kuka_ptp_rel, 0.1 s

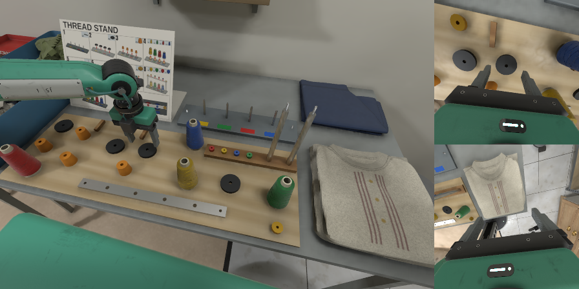R joints -15 128 29 109 128 -86 32, 475 -356 337, 0 0 -100, 0 -100 0, 110. L joints 111 67 -121 122 -89 77 -125, 471 353 63, 0 0 -100, 4 -100 0, 70. Torso joints 547. Base. Head 15 50. Camera 128 38 536, 62 15 -77, 25 -97 1

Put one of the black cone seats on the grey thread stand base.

L: PTP_REL {A1 -0.20, A2 0.17, A3 -0.11, A4 -0.03, A5 -0.25, A6 -0.18, A7 -0.14}
